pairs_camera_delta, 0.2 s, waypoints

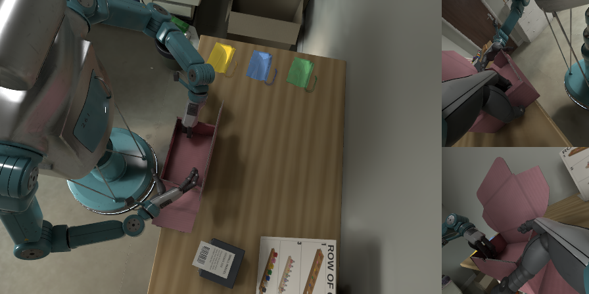R -156 76 1079, 7 -86 50, 100 3 -9, 96, tips 15 -26 115, 21 115 119, 8 119 118. L -114 -77 1166, -8 31 95, 20 -93 32, 18, tips 16 -33 122, 21 -64 124, 4 -69 124. Base. Camera 1919, 8 -30 -95

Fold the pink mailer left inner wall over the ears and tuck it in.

R: position x=-1 y=+0 z=+3 rotation rx=+0.6 ry=-1.1 rz=+0.3 thumb thumb_x=+0 thumb_y=+0 thumb_z=+0 index index_x=+0 index_y=+0 index_z=+0 middle middle_x=-4 middle_y=-2 middle_z=+1 | L: position x=+1 y=-1 z=+1 rotation rx=-0.1 ry=+0.0 rz=+0.0 grip=-12 thumb thumb_x=+1 thumb_y=-8 thumb_z=-2 index index_x=-1 index_y=+7 index_z=-1 middle middle_x=+0 middle_y=+3 middle_z=+0 | base forward=+0 left=+0 turn_left=+0.0
